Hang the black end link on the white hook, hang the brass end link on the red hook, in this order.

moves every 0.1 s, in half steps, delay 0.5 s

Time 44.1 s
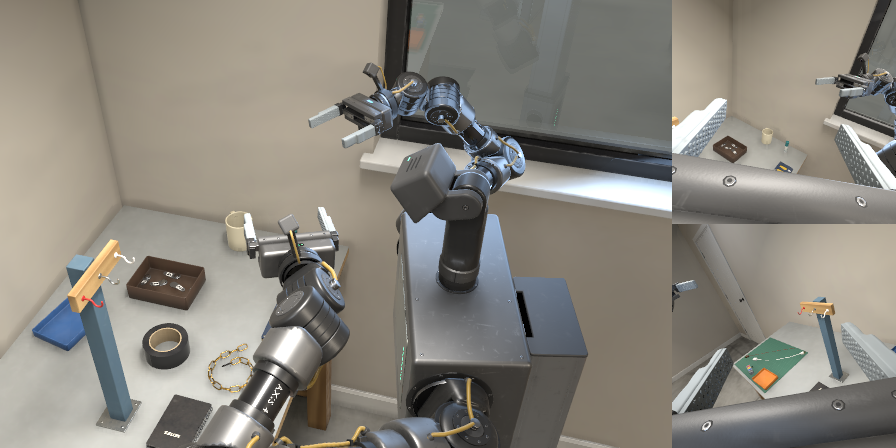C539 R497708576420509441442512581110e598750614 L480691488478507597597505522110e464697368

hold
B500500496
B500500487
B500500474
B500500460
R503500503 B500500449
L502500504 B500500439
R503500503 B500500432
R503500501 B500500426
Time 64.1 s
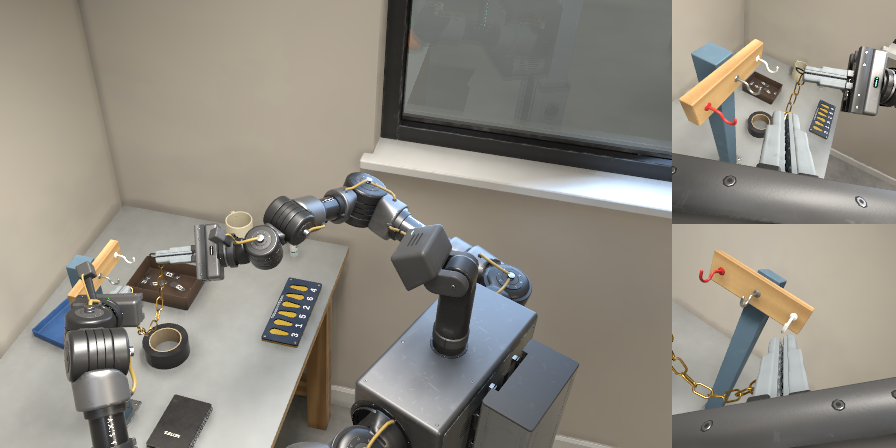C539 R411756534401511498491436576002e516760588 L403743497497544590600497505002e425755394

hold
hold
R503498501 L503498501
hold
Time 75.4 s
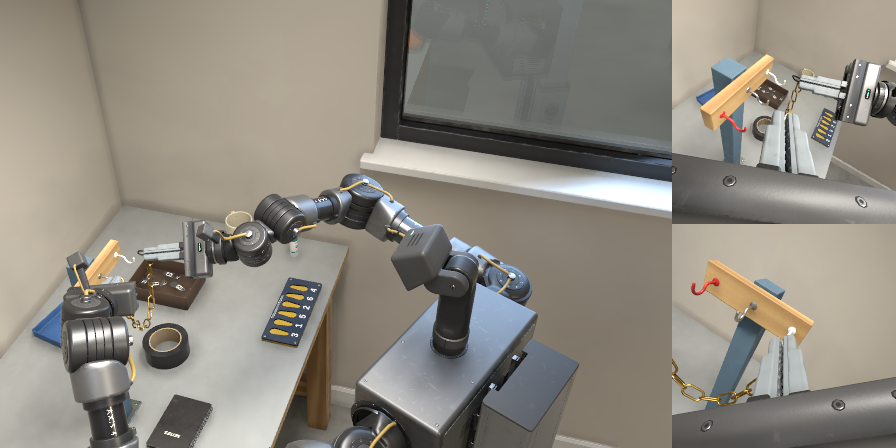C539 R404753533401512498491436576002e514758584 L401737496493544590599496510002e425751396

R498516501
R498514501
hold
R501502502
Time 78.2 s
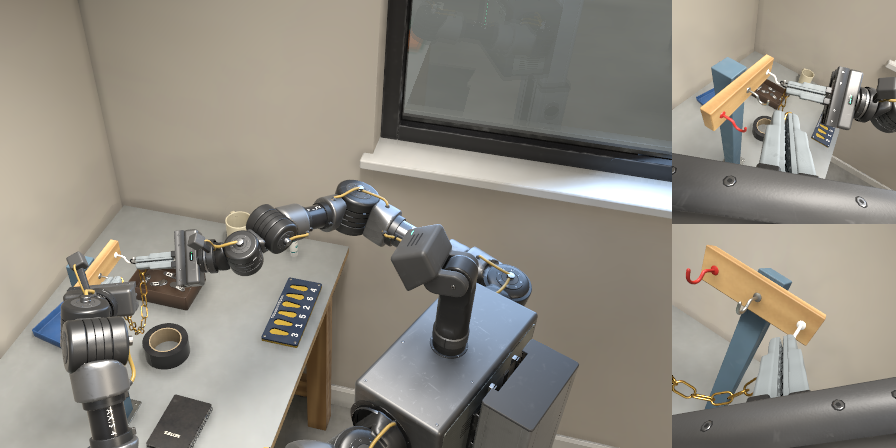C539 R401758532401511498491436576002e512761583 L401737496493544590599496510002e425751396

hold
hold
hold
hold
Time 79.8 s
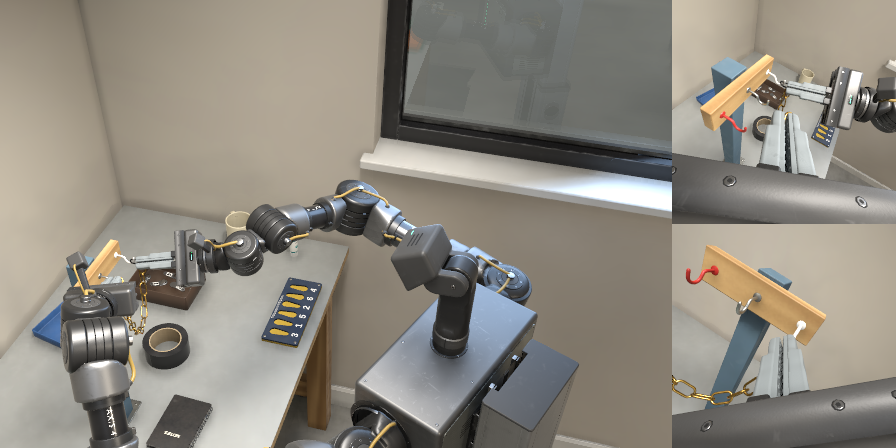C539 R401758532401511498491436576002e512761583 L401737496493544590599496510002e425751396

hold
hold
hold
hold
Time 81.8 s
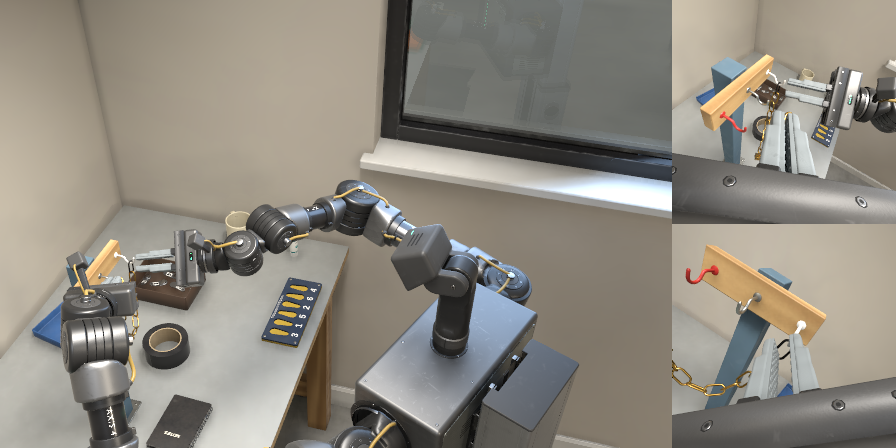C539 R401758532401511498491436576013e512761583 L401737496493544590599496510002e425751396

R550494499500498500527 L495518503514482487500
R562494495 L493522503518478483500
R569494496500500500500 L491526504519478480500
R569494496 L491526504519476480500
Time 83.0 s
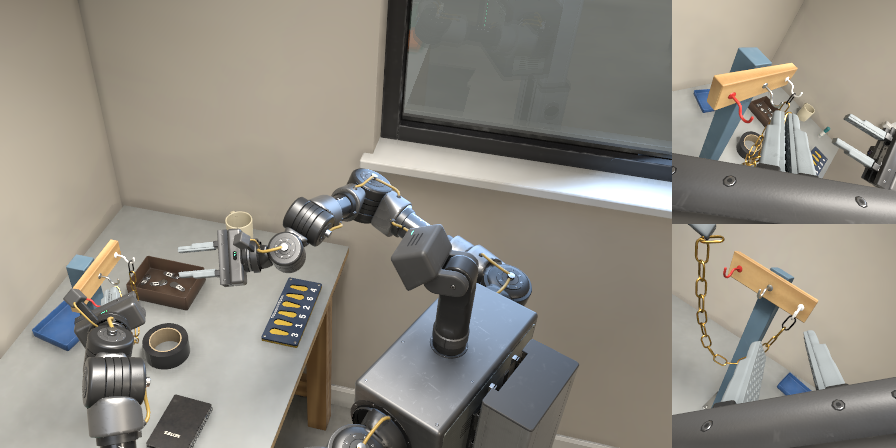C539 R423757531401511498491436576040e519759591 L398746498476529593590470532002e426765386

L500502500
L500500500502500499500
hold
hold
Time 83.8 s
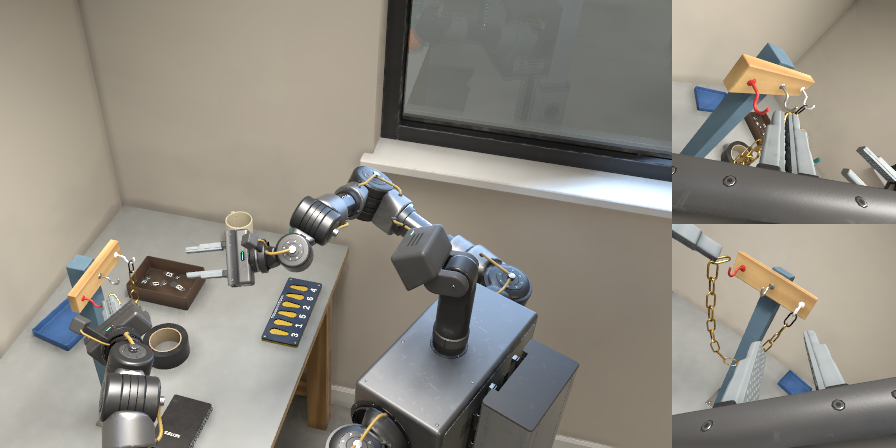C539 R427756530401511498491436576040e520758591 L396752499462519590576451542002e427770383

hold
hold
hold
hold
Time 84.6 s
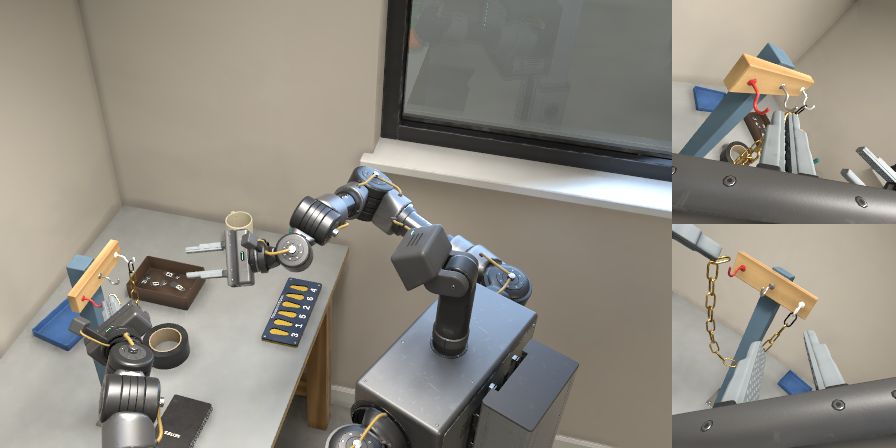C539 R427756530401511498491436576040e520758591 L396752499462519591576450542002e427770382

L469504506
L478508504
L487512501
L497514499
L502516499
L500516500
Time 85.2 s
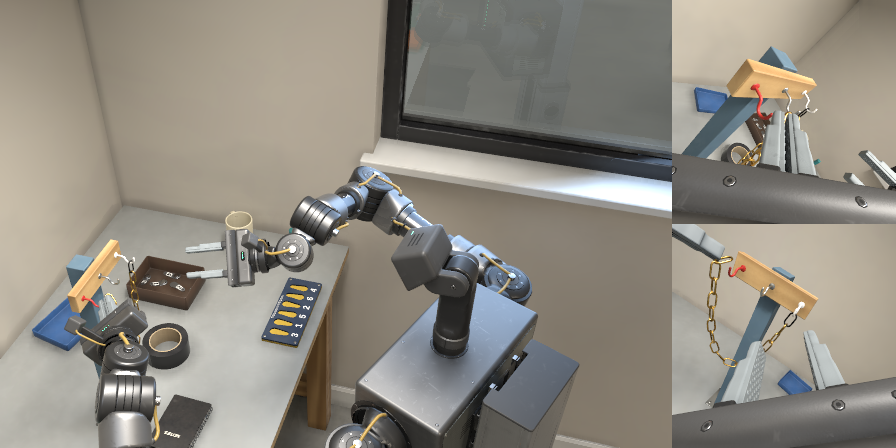C539 R427756530401511498491436576040e520758591 L394752499462519590576450542002e427770383

L498516501
L498516501
hold
hold
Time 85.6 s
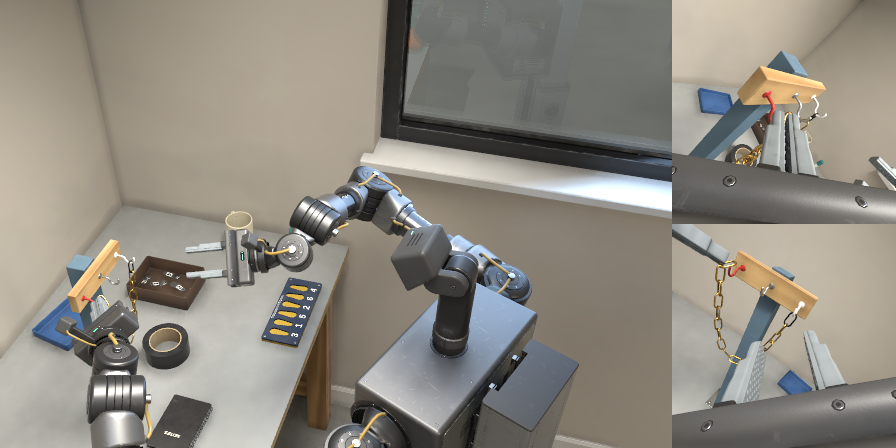C539 R427756530401511498491436576040e520758591 L390755499462520590576451543002e426771384

hold
hold
hold
L500500500
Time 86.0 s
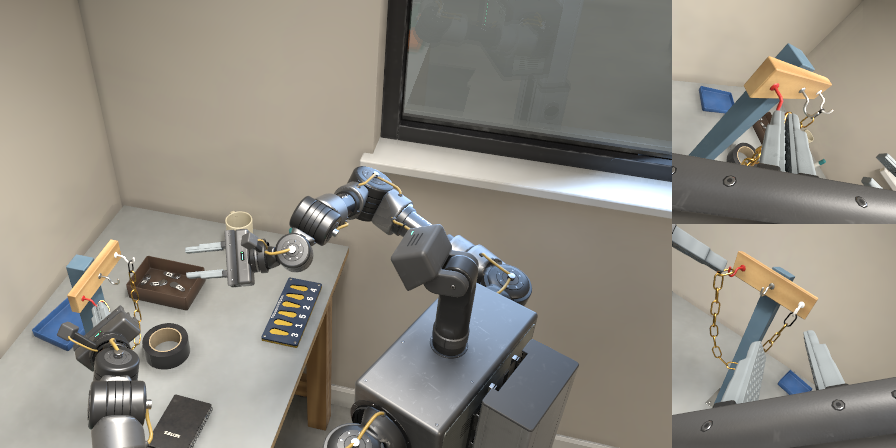C539 R427756530401511498491436576040e520758591 L390758500462520590576451543002e427772383

hold
hold
hold
hold
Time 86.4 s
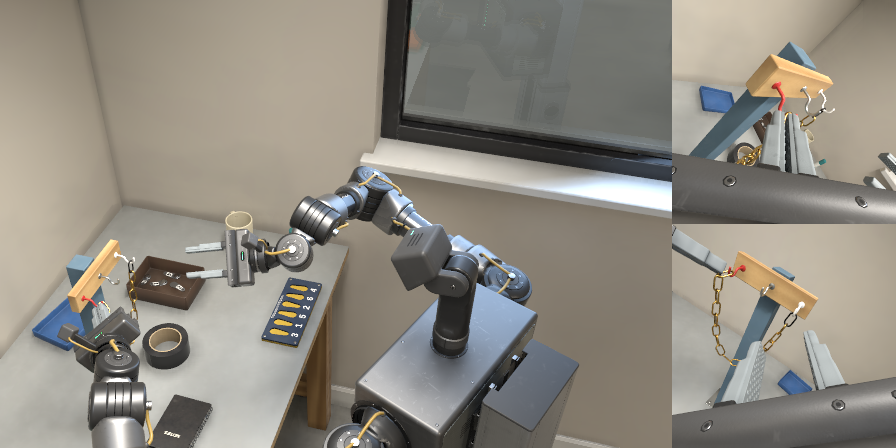C539 R427756530401511498491436576040e520758591 L390758500462520590576451543002e427773383

hold
hold
hold
hold
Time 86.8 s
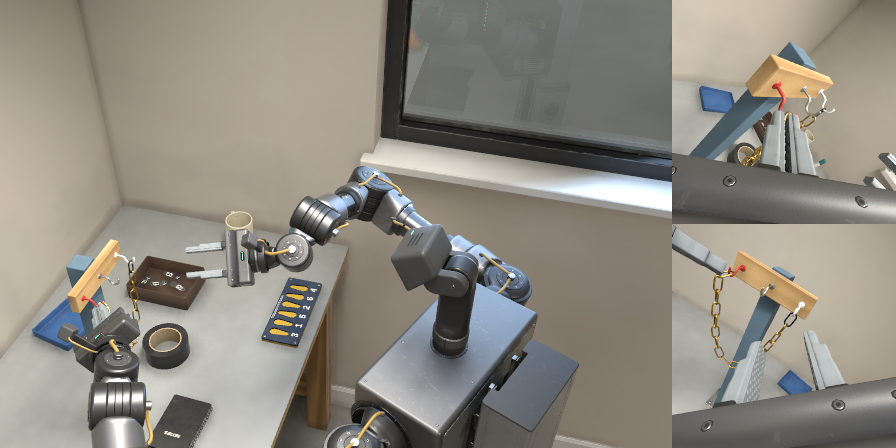C539 R427756530401511498491436576040e520758591 L390758500462520590576451543002e427773383

hold
hold
hold
hold
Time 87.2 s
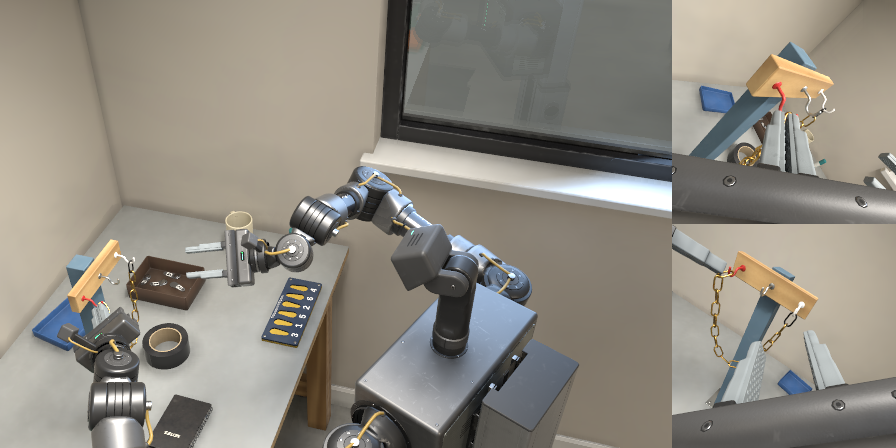C539 R427756530401511498491436576040e520758591 L389758500462520590576451543002e427773383

hold
hold
hold
hold
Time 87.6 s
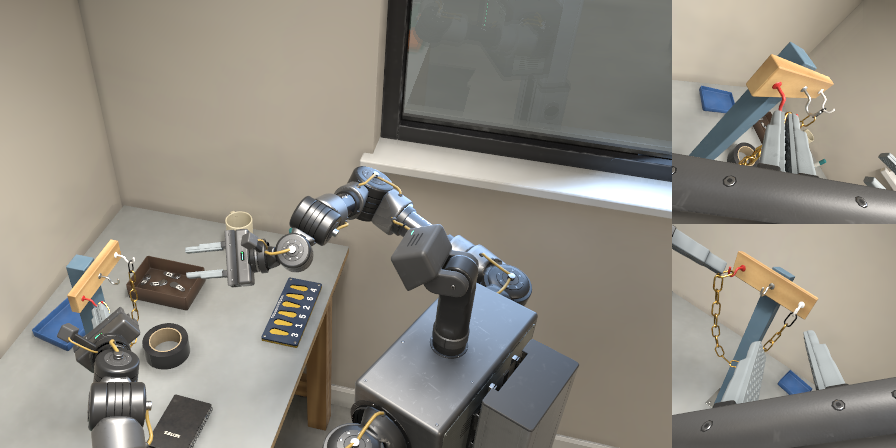C539 R427756530401511498491436576040e520758591 L389758500462520590576451543002e427773383

hold
L500500500500500500511
hold
hold
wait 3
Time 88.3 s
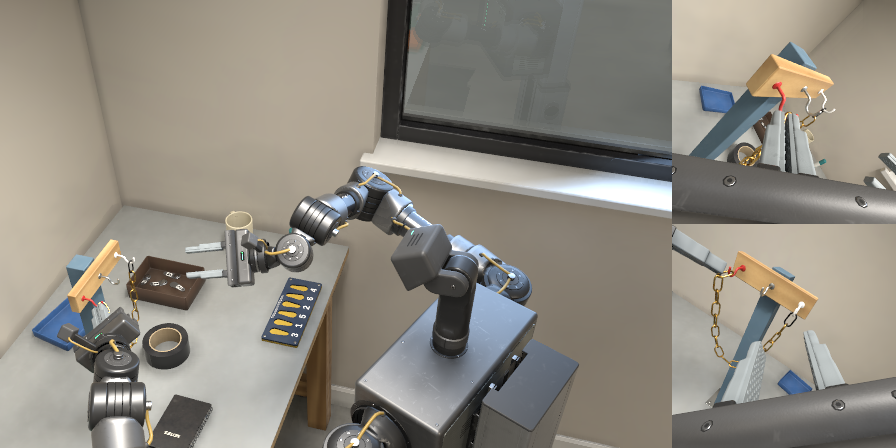C539 R427756530401511498491436576040e520758591 L389758500462520590576451543002e427773383

hold
hold
hold
L509496491
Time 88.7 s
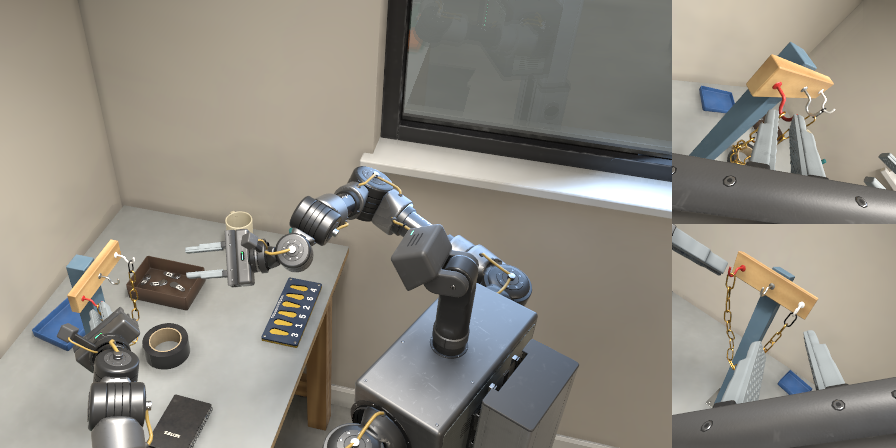C539 R427756530401511498491436576040e520758591 L389758500462520590576451543013e427773383

L518494476
L528490460
L536488450501500502527
L545488446
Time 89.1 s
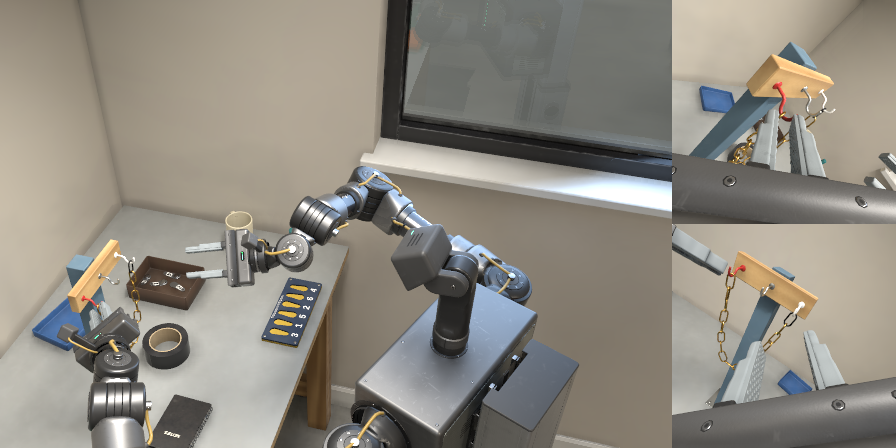C539 R427756530401511498491436576040e520758591 L389758499462520590576451543013e427773383

L551488443500500500500
L544490453
L532494465
L518496483
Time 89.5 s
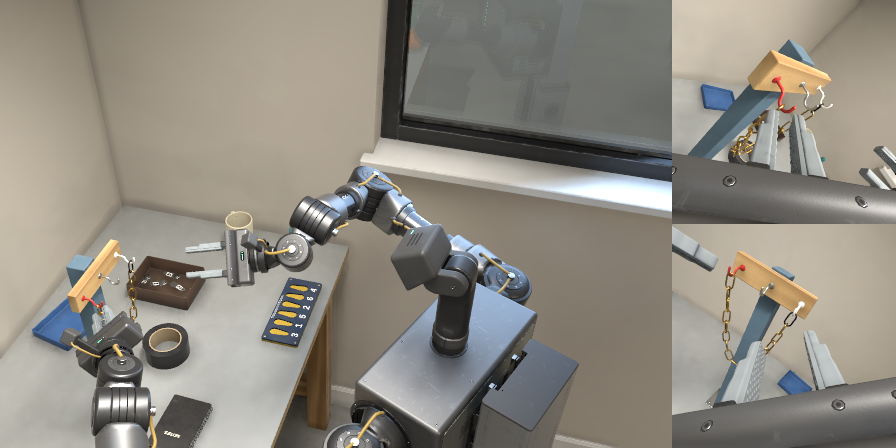C539 R427756530401511498491436576040e520758591 L392758495462520590576451543013e429773379

hold
hold
hold
hold
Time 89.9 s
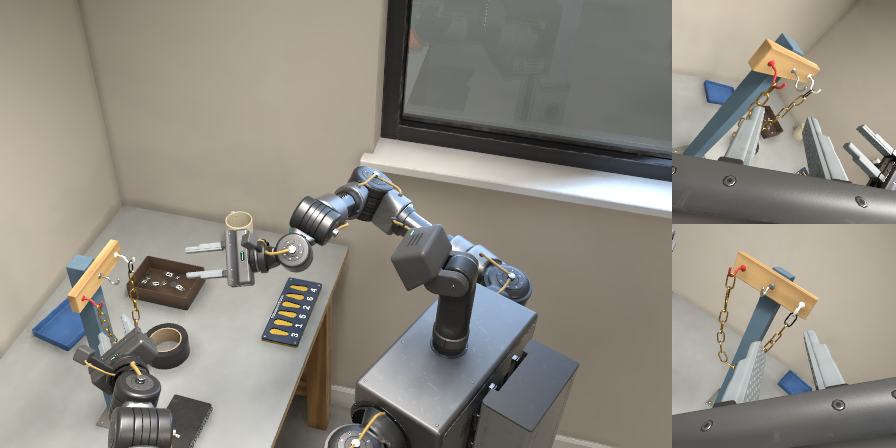C539 R427756530401511498491436576040e520758591 L401755484461519590576451543040e437773369

hold
hold
hold
hold
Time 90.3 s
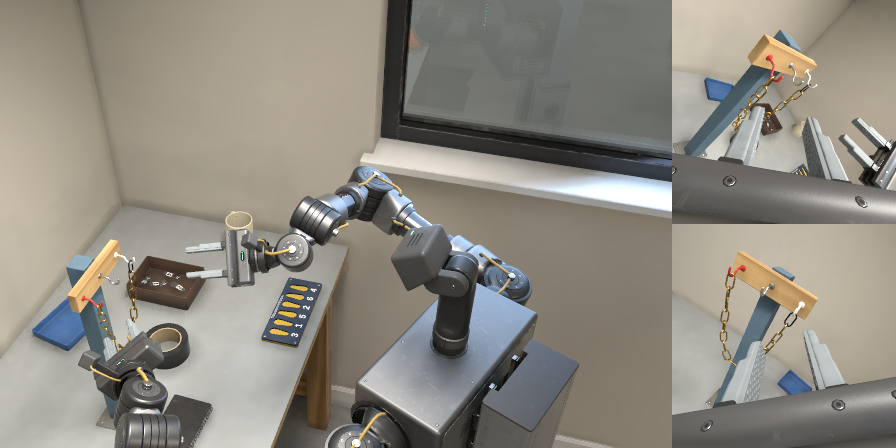C539 R427756530401511498491436576040e520758591 L403755482461520590576451543040e439773367

hold
hold
hold
hold
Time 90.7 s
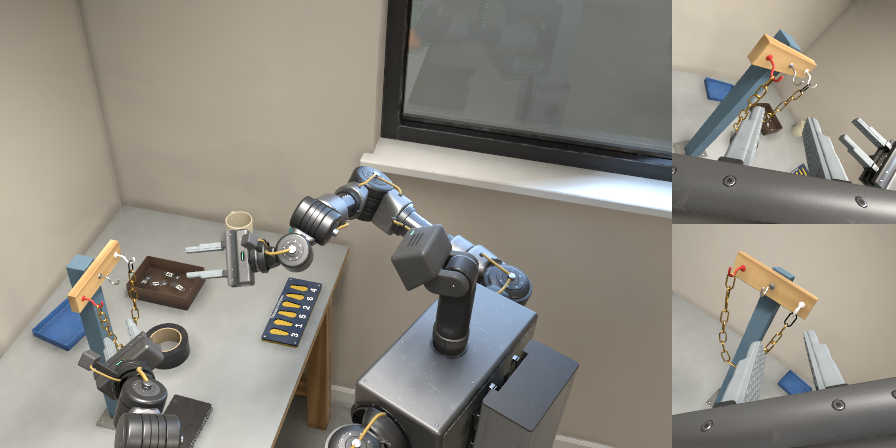C539 R427756530401511498491436576040e520758591 L403755482462520590576451543040e439773367

hold
hold
hold
hold
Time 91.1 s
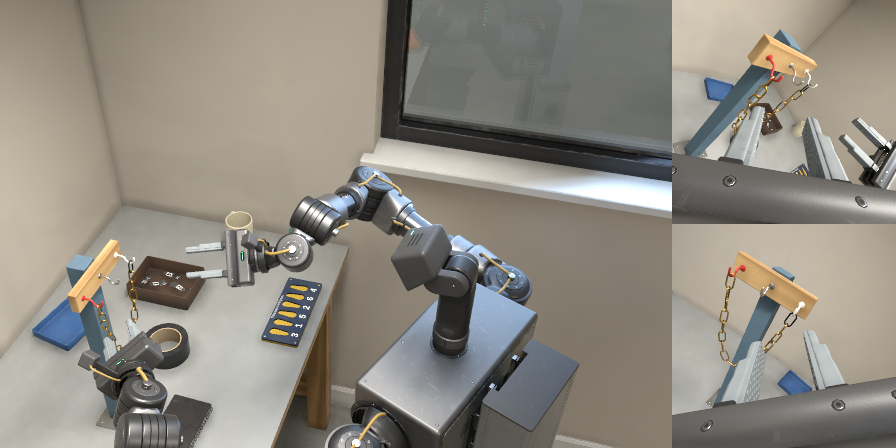C539 R427756530401511498491436576040e520758591 L403755482462520590576451543040e439773367

hold
hold
hold
hold
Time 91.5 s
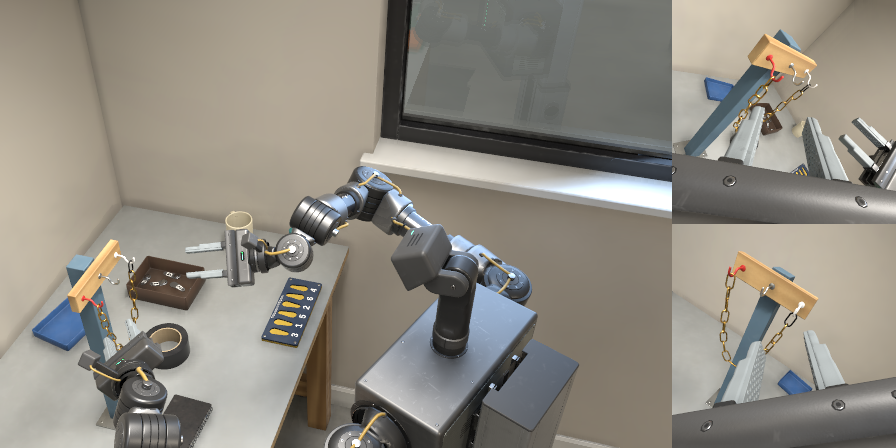C539 R427756530401511498491436576040e520758591 L403755482462520590576451543040e439773367

hold
hold
hold
hold
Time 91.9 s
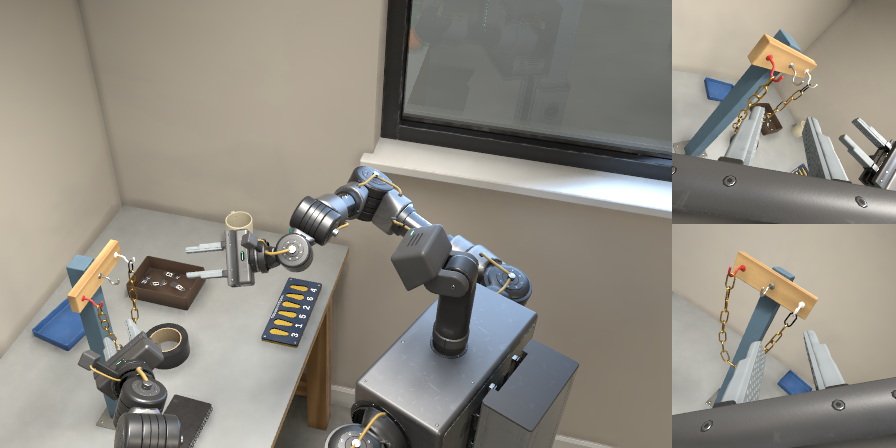C539 R427756530401511498491436576040e520758591 L403755482462520590576451543040e439773367

hold
hold
hold
hold
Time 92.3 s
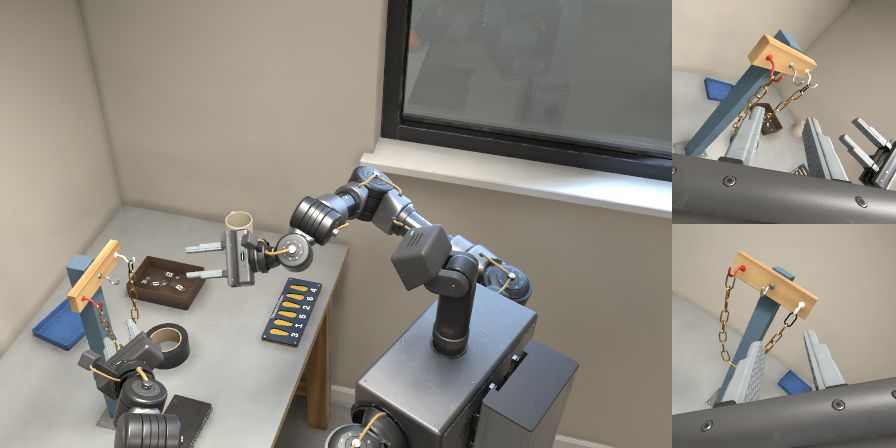C539 R427756530401511498491436576040e520758591 L403755482462520590576451543040e439773367

hold
hold
hold
hold
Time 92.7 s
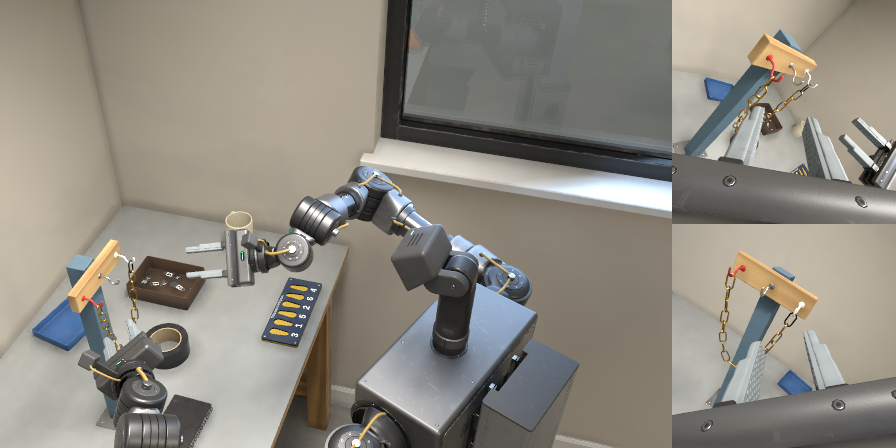C539 R427756530401511498491436576040e520758591 L403755482462520590576451543040e439773367

done
